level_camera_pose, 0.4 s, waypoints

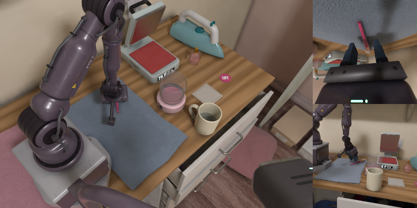R -134 738 554, -7 90 44, -99 0 -16, 44. Camera 792, 3 81 58, 100 -3 0
R466684389493590544401500484044

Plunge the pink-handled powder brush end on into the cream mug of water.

R467688389493590543401500484035
